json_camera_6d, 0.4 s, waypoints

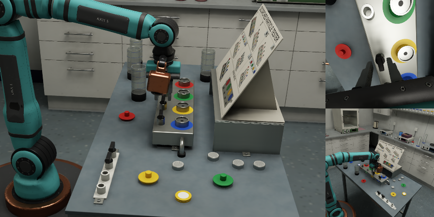R 1 -42 1552, -2 90 44, 100 5 -5, 34. Base. Camera 753, 2 -90 -44
{"arm": {"position": [0.001, -0.042, 1.552], "rotation": [0.069, -0.437, 0.897, 0.997, 0.046, -0.054], "gripper": 0.034}, "base": [0.000, 0.000, 0.000]}

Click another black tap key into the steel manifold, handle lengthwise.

{"arm": {"position": [-0.009, -0.058, 1.523], "rotation": [0.061, -0.441, 0.895, 0.998, 0.047, -0.046], "gripper": 0.034}, "base": [0.000, 0.000, -0.001]}
